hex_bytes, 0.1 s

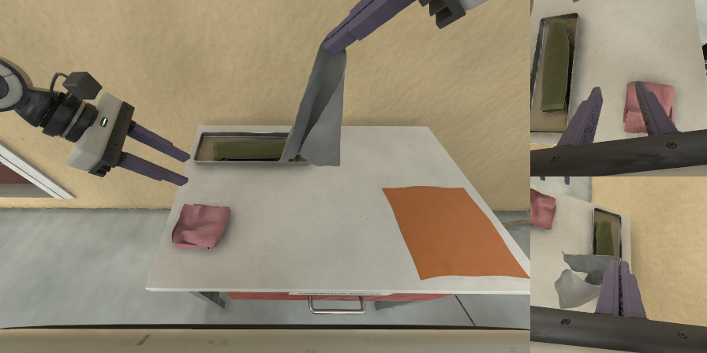R 108 117 353, -51 73 45, 14 -45 88, 2. L -178 328 280, 57 80 16, 12 11 -99, 50. Base. Head 0 52. Camera 1329, 0 79 62, 100 0 0

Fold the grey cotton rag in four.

800800800800800800FFF8008008008008008009C4800800800800800
